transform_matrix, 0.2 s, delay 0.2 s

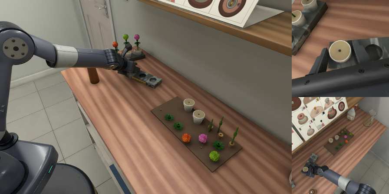R 405 598 41, 20 73 -65, 97 -26 0, 54. Base. Camera 653 -194 568, -17 73 -66, 98 19 -4
matrix: 0.165 0.966 0.199 0.405 0.627 -0.259 0.735 0.598 0.761 0.004 -0.648 0.041; gripper: 0.054
base: 0.000 0.000 0.000

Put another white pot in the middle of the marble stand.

matrix: 0.173 0.963 0.208 0.412 0.626 -0.271 0.731 0.590 0.760 0.004 -0.649 0.082
